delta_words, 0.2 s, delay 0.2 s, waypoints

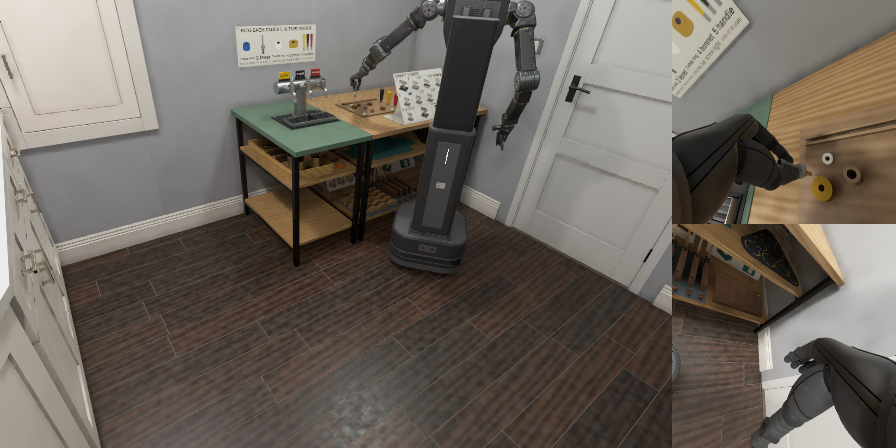R 978 794 2106, 16 98 -11, 11 10 99, 81, tips 13 -10 103, 18 89 104, 3 90 105, -10 90 102, -24 88 86. L 154 625 2550, 0 100 1, 91 0 -41, 0, tips 13 -30 105, 13 -46 106, 6 -37 57, -8 -34 51, -18 -34 46. Base. Camera 1515, 3 55 84, 100 -5 0

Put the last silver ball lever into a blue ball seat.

R right 0 tipright 1t500500500i500500500m500500500r500500500l500500500 L left 60 up 70 near 70 tipnear 1 cw 1t501491497i502509497m500499499r500499499l500500499 B500500500
